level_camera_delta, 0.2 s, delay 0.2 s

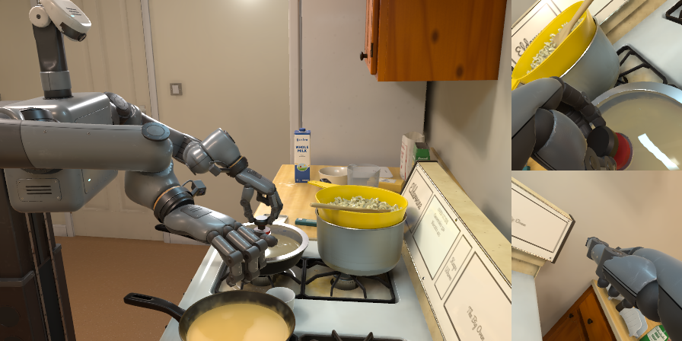R -40 343 599, 30 91 -27, 68 -41 -61, 0, tips 66 95 79, 27 81 104, 6 85 110, -16 79 105. L -1 450 1109, 0 100 0, -99 0 13, 33, tips 17 -22 123, 26 -72 125, 6 -71 124, -14 -43 56. Base. Camera 1507, -1 28 96, 100 3 0

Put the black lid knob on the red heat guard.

R500500501t500500500i500500500m500500500r500500500 L501500500501591500485t500486497i499508498m500505498r500500500
